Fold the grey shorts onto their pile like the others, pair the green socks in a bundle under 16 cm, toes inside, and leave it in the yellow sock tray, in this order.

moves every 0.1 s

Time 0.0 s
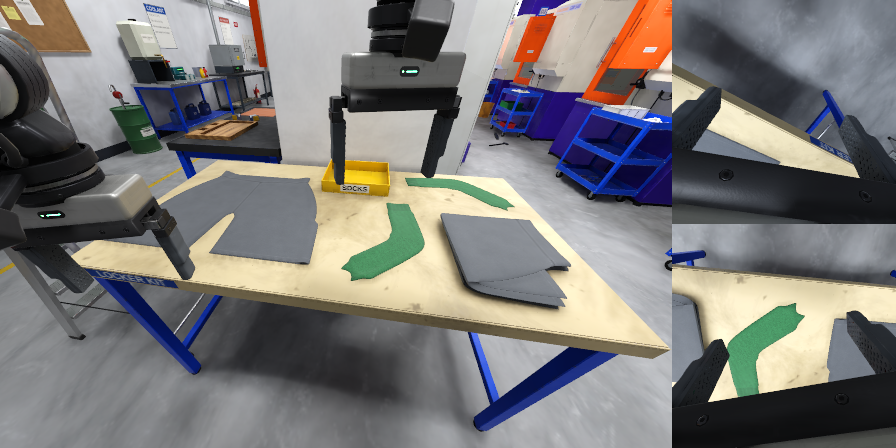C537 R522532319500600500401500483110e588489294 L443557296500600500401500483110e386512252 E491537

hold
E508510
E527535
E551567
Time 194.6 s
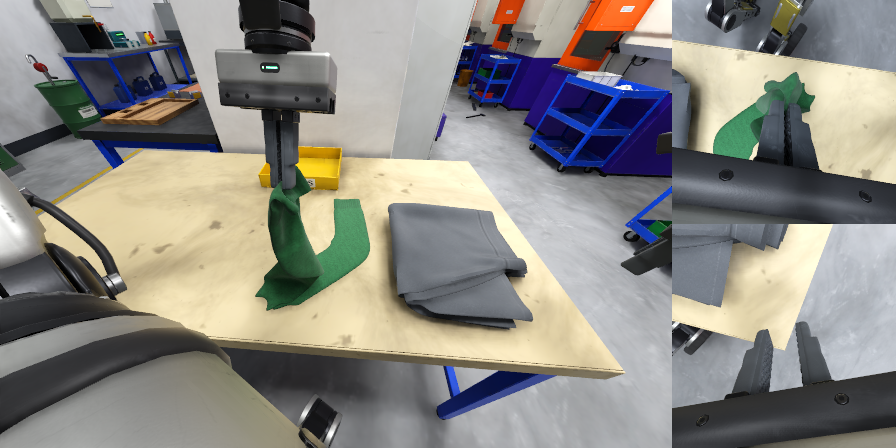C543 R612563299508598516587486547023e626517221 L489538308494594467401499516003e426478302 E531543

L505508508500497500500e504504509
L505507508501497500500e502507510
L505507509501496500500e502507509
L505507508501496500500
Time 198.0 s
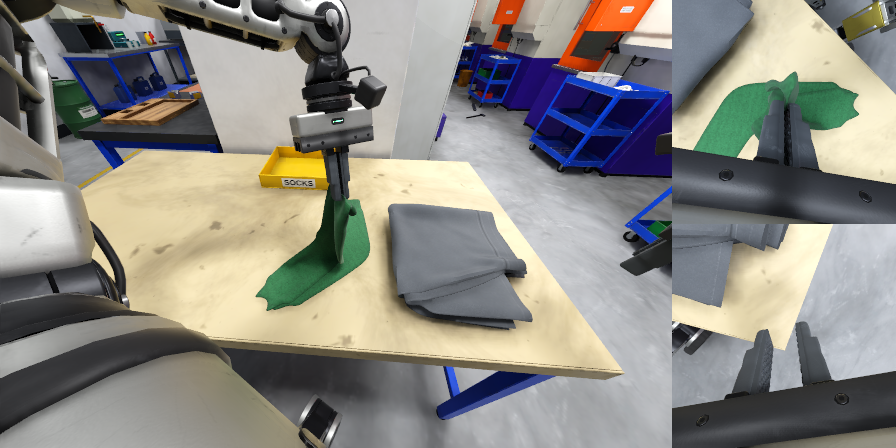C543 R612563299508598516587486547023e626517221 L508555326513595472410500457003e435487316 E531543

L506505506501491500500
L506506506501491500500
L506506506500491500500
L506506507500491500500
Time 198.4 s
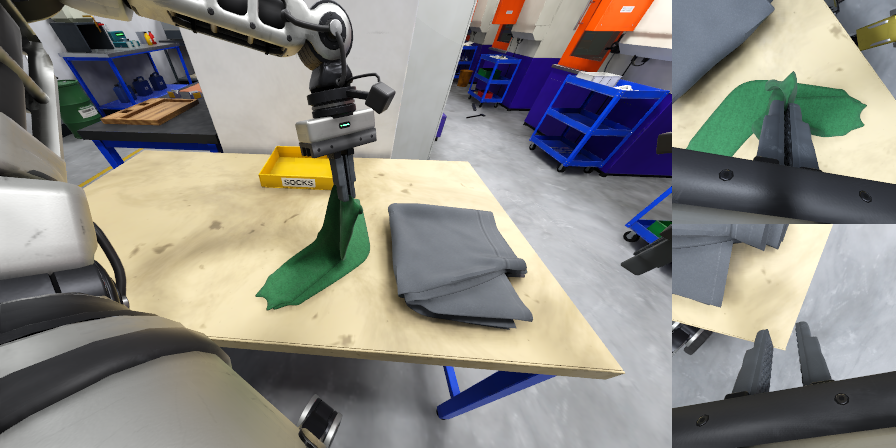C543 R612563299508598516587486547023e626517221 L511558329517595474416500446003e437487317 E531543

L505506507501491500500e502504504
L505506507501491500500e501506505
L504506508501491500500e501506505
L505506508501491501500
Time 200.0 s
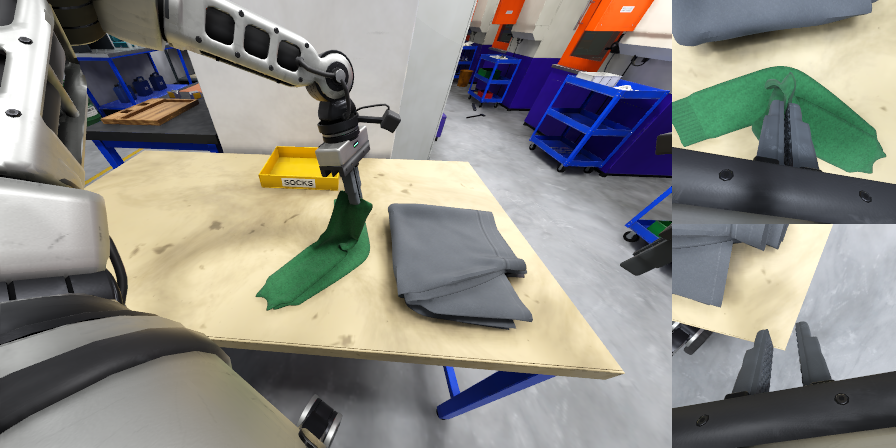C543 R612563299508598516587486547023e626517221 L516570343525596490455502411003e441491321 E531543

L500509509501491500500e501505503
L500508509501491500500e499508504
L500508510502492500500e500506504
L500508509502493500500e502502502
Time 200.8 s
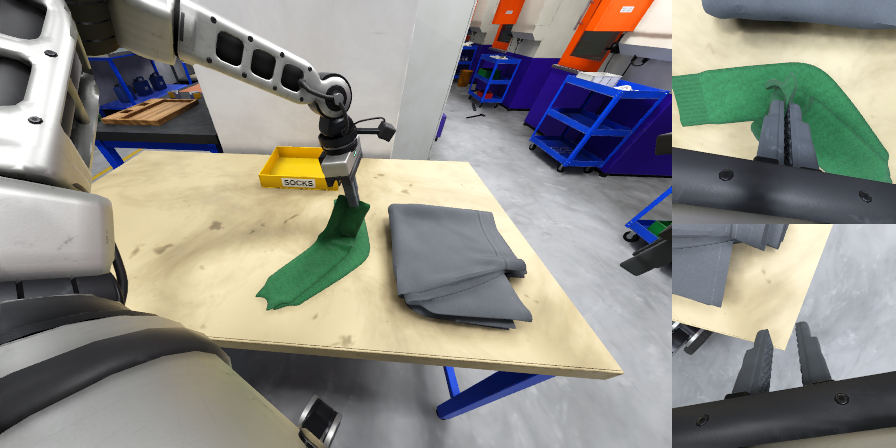C543 R612564299508598516587485547023e626517221 L516576350525597499475505403003e442494323 E531543

L500501501
hold
hold
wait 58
L500498499500501500500
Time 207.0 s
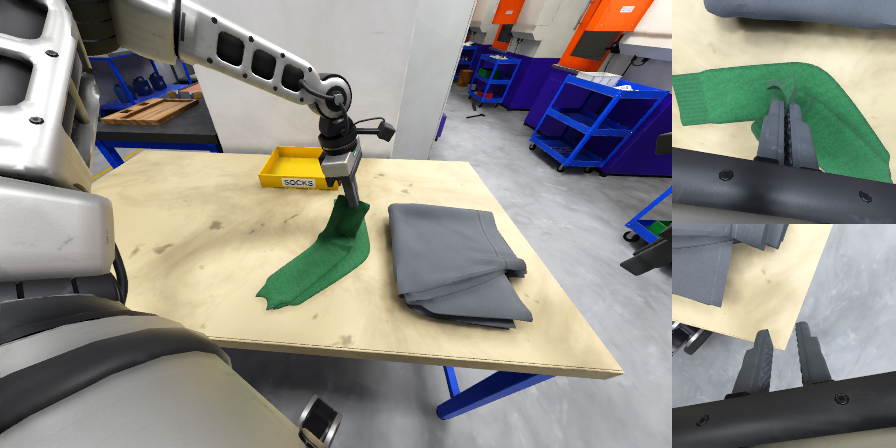C543 R612563299508598516587486547023e626517221 L516576350525597499475505403003e442494323 E531543

L501496498500502500500
L501494498499503499500
L501492497499505499500
L501491496499506500500
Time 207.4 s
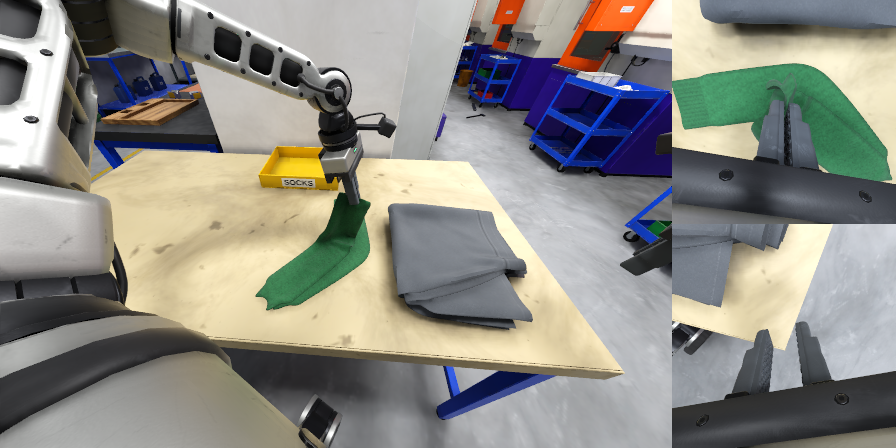C543 R612563299508598516587486547023e626517221 L516574349525597496470504405003e441494323 E531543

L501490496498507500500
L502490496498507500500
L501490496498507500500
L501490495499507500500
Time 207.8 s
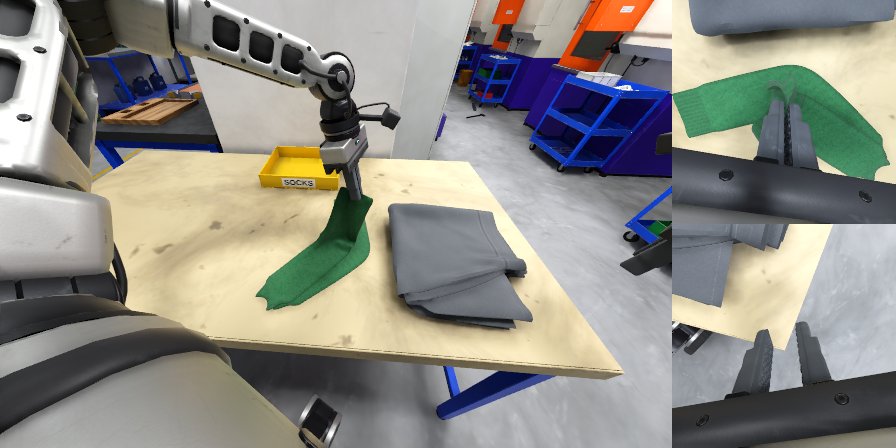C543 R612563299508598516587486547023e626517221 L517569347525597491460502408003e441494323 E531543

L502490496499507499500
L502491496498507499500
L502491496498507500500
L502492496499508500500
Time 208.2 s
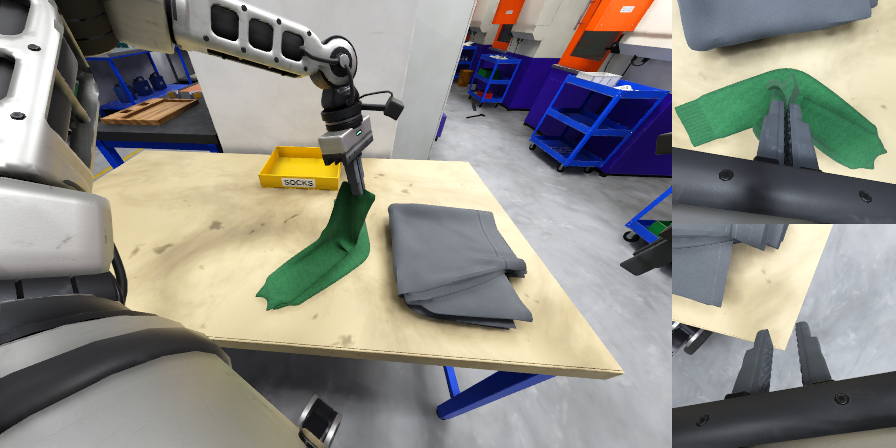C543 R612563299508598516587486547023e626517221 L517565345524596487451501413003e441494323 E531543

L502491495499508499500
L503491495499507499500
L503491496499507499500
L504491496499508499500
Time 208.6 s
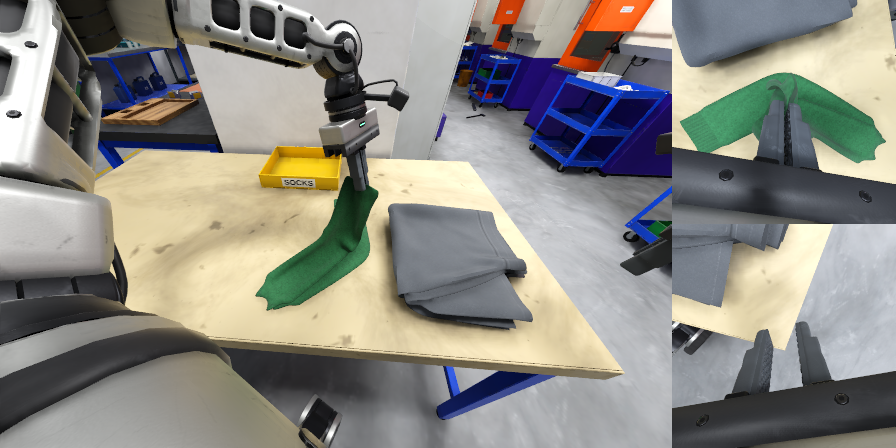C543 R612563299508598516587486547023e626517221 L519561343524596483441500419003e442494323 E531543

L504492497499507499500
L504494497499507499500
L505496498500507499500
L505499500
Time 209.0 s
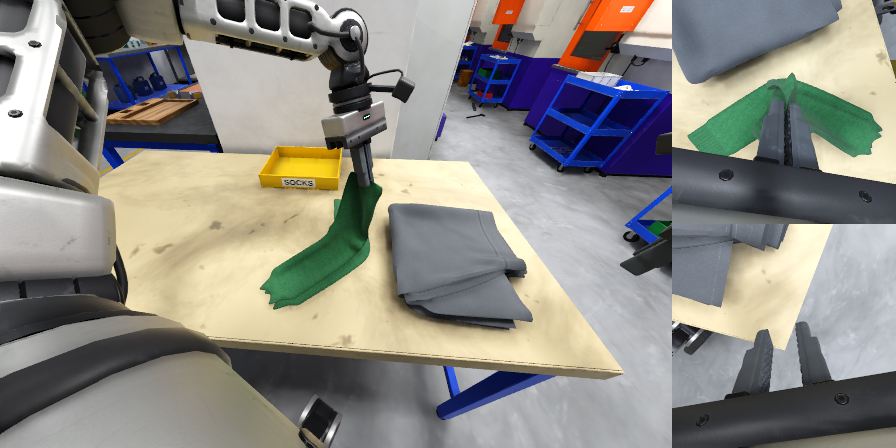C543 R612563299508598516587486547023e626517221 L520558342523595479433501426003e443494323 E531543

L505502501
L505505503500499500500
L505508503
L505510503500499500500
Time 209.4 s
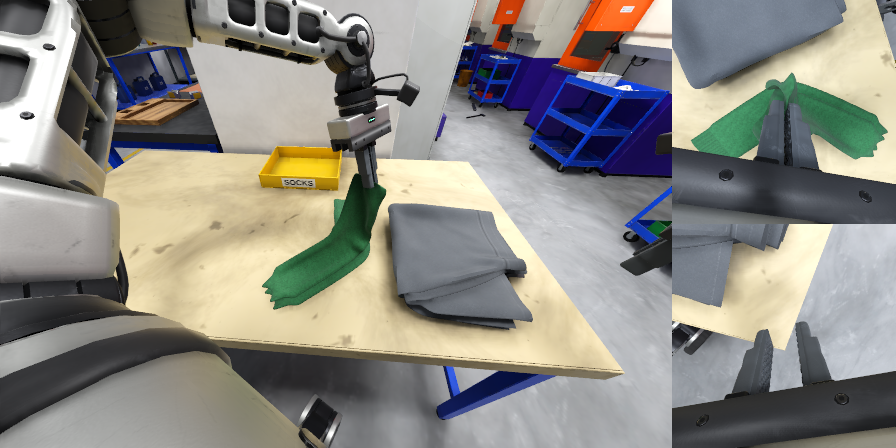C543 R612563299508598516587486547023e626517221 L522560343523595480433500426003e446494324 E531543

L505510504500499500500
L504509503500499500500
L503507502
hold
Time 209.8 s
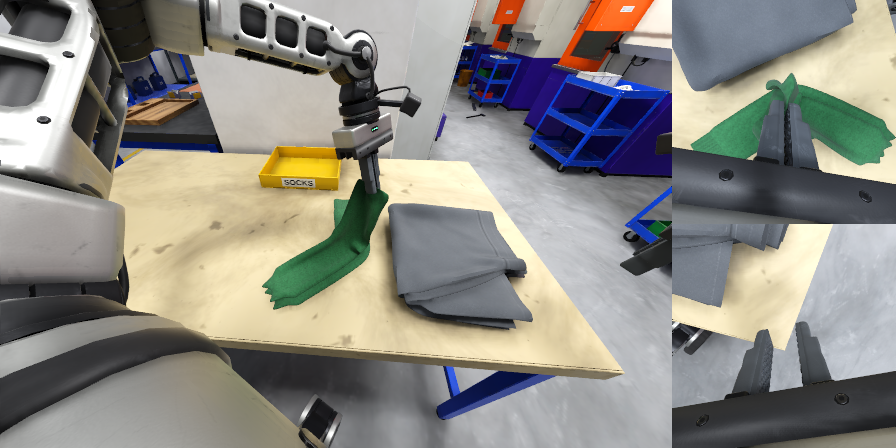C543 R612563299508598516587486547023e626517221 L524564344524595480434500425003e448495325 E531543

hold
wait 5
L500501501500499500500
L499502501500497500500
L498504502500496501500
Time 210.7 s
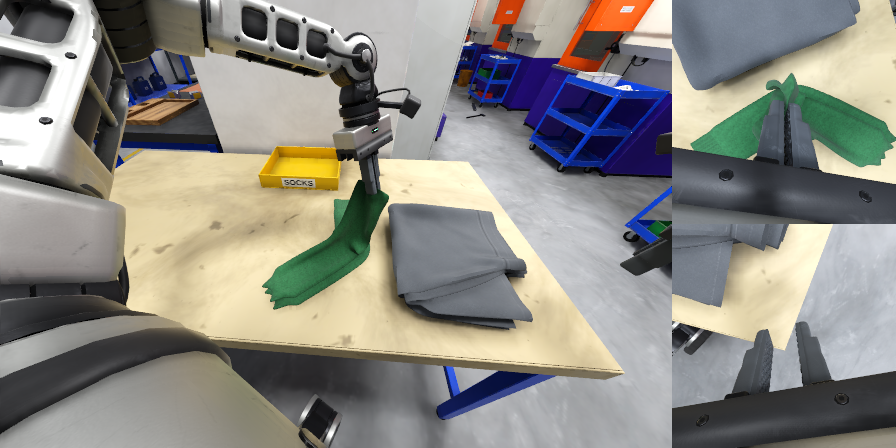C543 R612563299508598516587486547023e626517221 L524565344524595480436500423003e448495325 E531543

L498504502500495501500
L498505503500494501500
L497506504501493500500
L497508504501492500500
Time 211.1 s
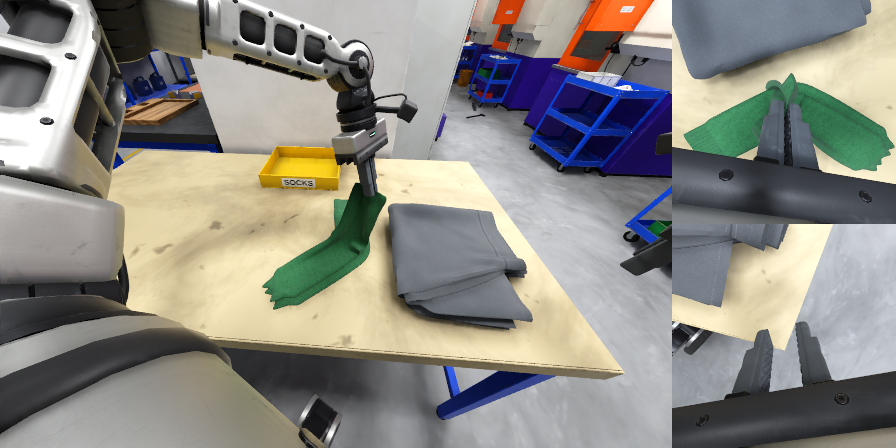C543 R612563299508598516587486547023e626517221 L523567346525595483443500418003e447495325 E531543

L497508504500492501500
L497507505500492501500
L497507505501492501500
L497508505501493501500
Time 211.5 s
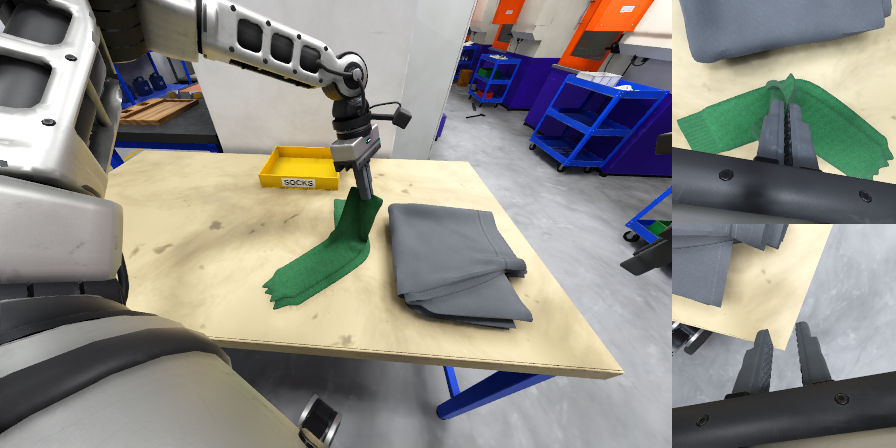C543 R612563299508598516587486547023e626517221 L522570348525596487453500412003e447495325 E531543

L497508506500493501500
L497509506501492501500
L497509506502492500500
L496509507502493500500
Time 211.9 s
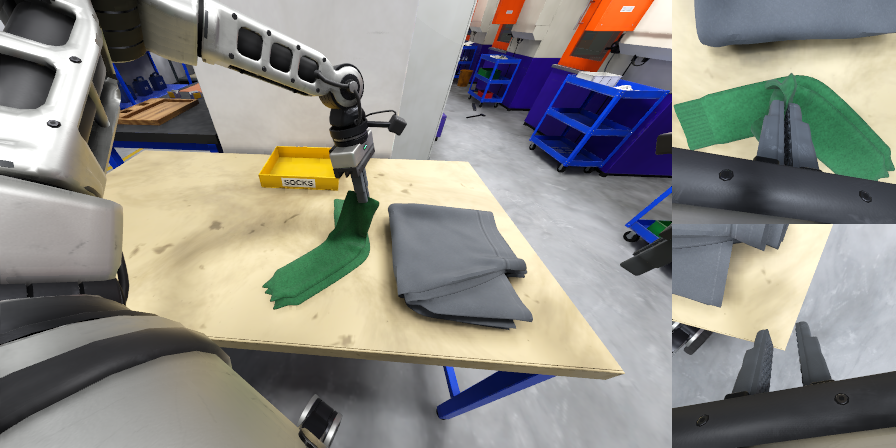C543 R612563299508598516587486547023e626517221 L521574350525596490462501407003e447495325 E531543

L496509508502493501500
L496510509502493501500
L496510509502493501500
L496510509503492500500
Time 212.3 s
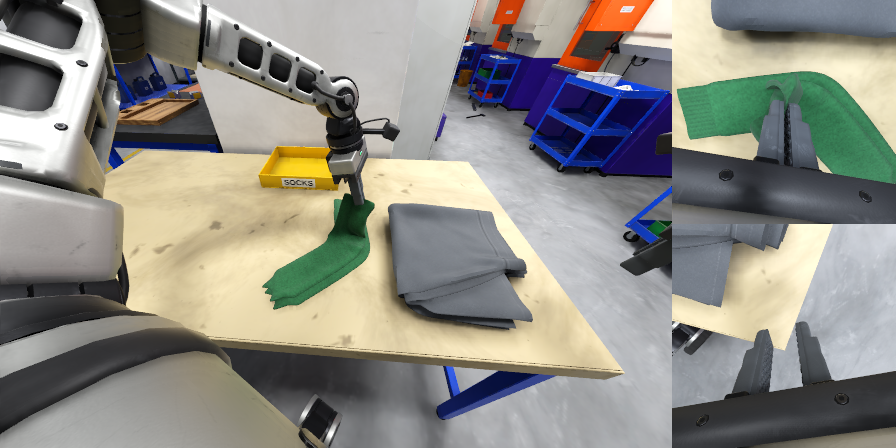C543 R612563299508598516587486547023e626517221 L519578354525597496473503404003e447495325 E531543

L496510510503492500500
L496510510503493501500
L496511510502493501500e502504502
L497510510502493500500e500506503
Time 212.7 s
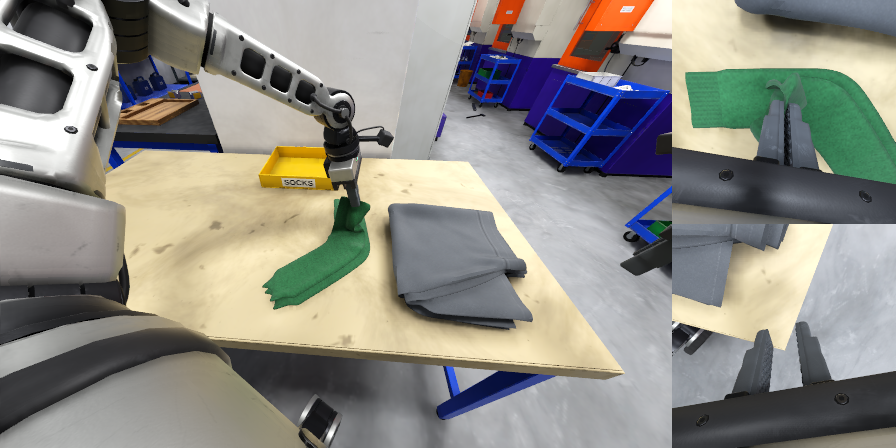C543 R612563299508598516587486547023e626517221 L517582358524597502482507402003e448496326 E531543

L496510511503493500500e500505503
L497510510503493501500e502505503
L497510510503493501500e502505503
L497509510503495500500e503504502
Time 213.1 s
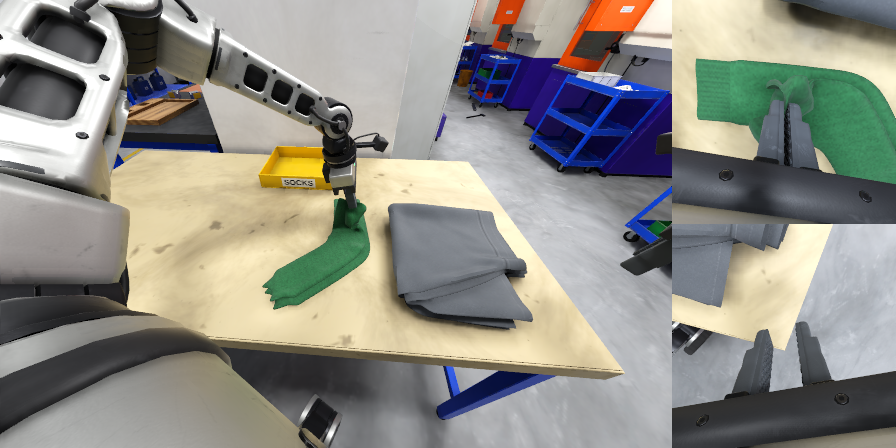C543 R612563299508598516587486547023e626517221 L516587363523597509494511401003e448498327 E531543

L497509510503496500500e504503502
L498509510503496501500e504503502
L498509511503496500500e503505503
L498509511503496500500e502506503
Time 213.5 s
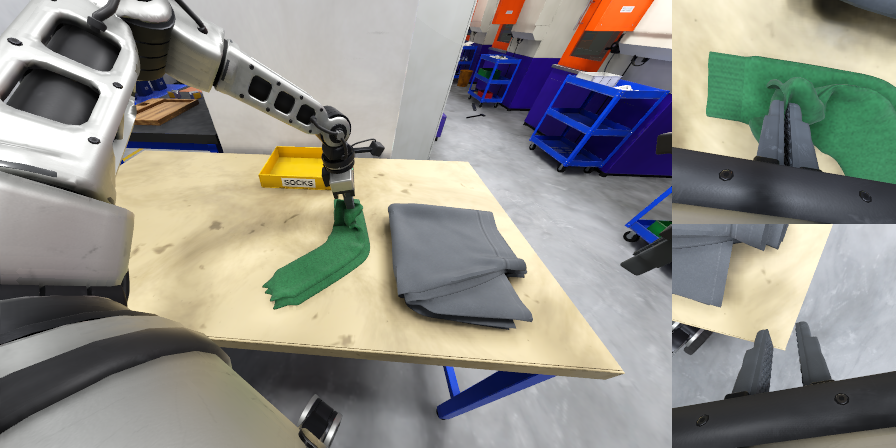C543 R612563299508598516587486547023e626517221 L515591366522597514499514401003e450500328 E531543

L497509511503495500500e502506503
L498509510503496500500e504504502
L498510510503496501500e506504502
L498509510503497501500
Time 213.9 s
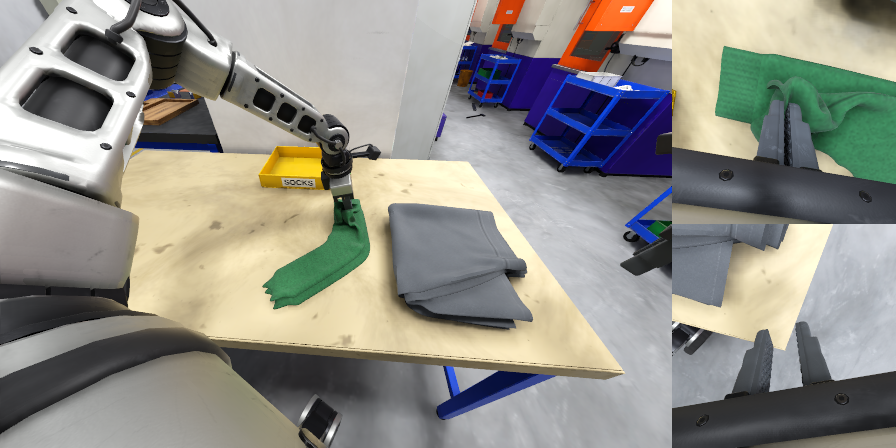C543 R612563299508598516587486547023e626517221 L514595372520596520506519402003e452502329 E531543

L498509510503498501500
L498509510503499502500
L498509510503499502500e504507503
L499509509e502510504
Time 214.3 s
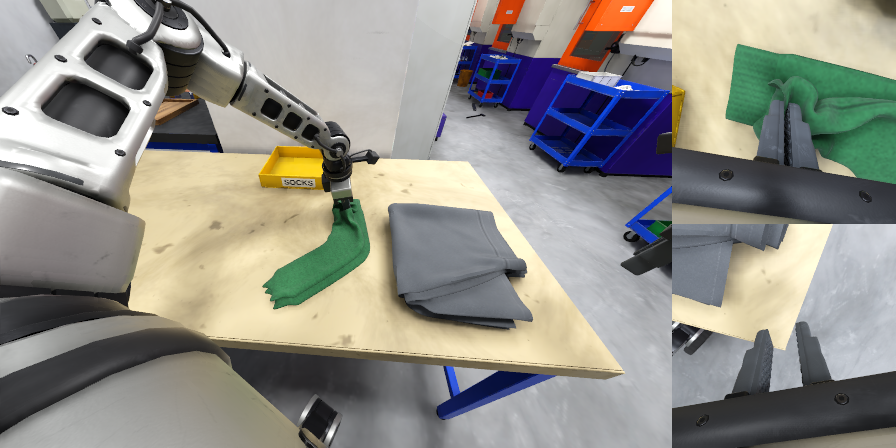C543 R612563299508598516587486547023e626517221 L513599376518596524507523403003e454505330 E531543

L499508508502500501500e501509503
L500505506502500501500e502506502
L500503504
L500502502
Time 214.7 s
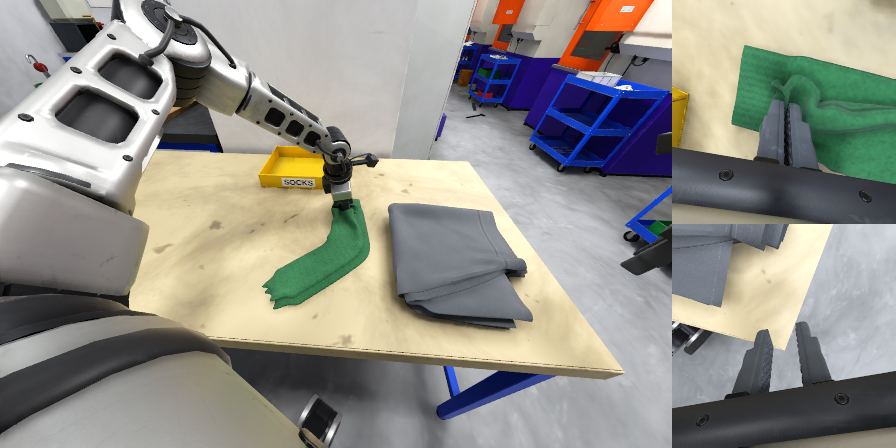C543 R612563299508598516587486547023e626517221 L513602379516595526507525403003e455508331 E531543

hold
hold
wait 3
L501500502502500500500
L503499504503501499500
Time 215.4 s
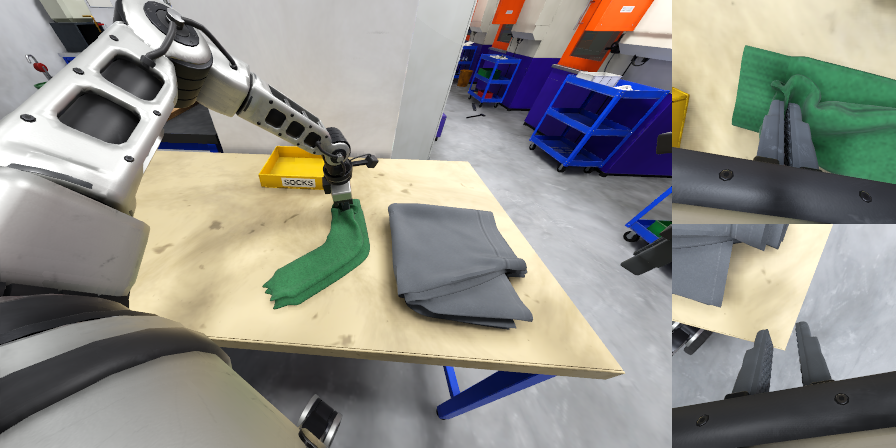C543 R612563299508598516587486547023e626517221 L513602379516595527507526404003e455508331 E531543

L503499504504502499500
L503499505504501499500
L503499505504501498500
L503500505504501498500e498502501
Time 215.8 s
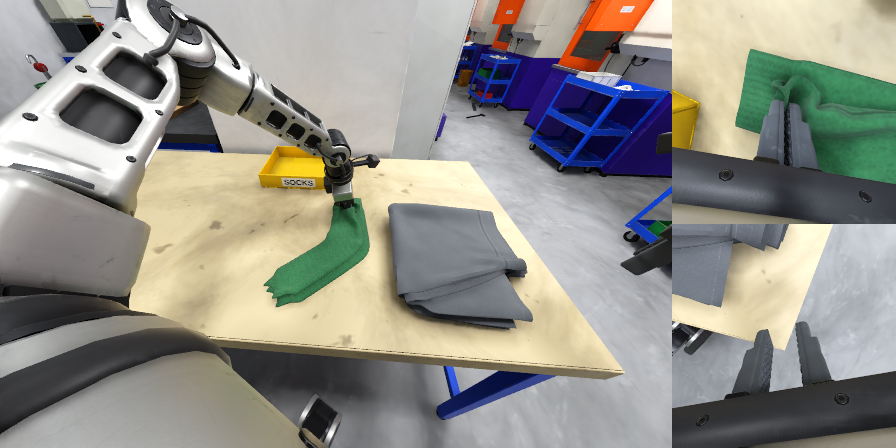C543 R612563299508598516587486547023e626517221 L514602381519593532506531405003e456507331 E531543

Le497503501
hold
hold
hold
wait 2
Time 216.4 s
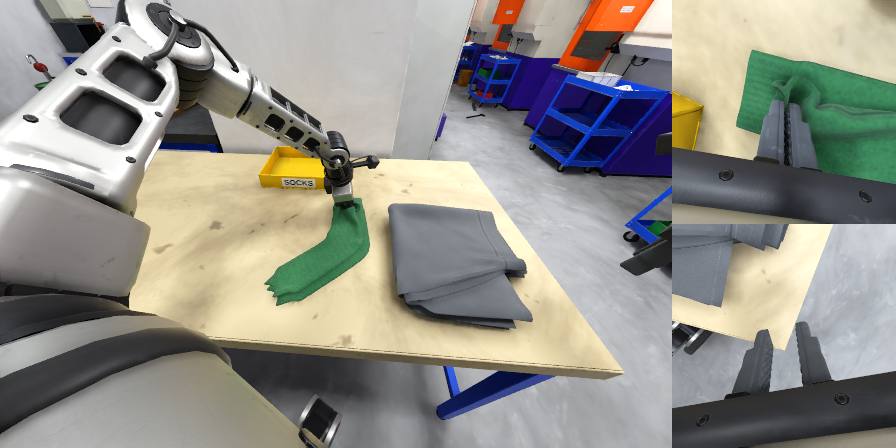C543 R612563299508598516587486547023e626517221 L515602382520592533505533406003e455508332 E531543

L500497502501500500520
L500495504503500500536
L500494507504500499500
L500493510505499499507e497501500
